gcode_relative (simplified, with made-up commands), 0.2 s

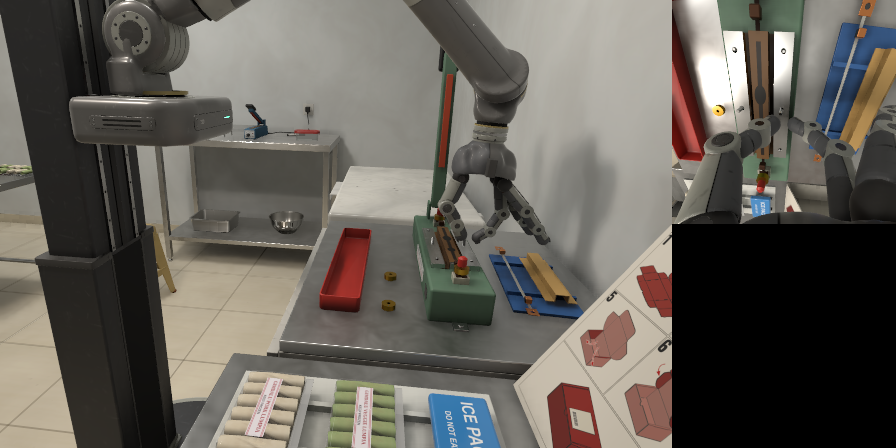R 683 -4 104, -5 0 -100, 100 -1 -5, 9, tips 0 -17 176, 30 122 160, 0 15 178, -30 125 157. Base. Camera 499 -794 366, -10 94 -32, 99 11 3

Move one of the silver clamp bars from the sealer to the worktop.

G91 G1 X1.0 Y-0.3 Z-3.1 A0.0 B0.0 C0.0 S9.7
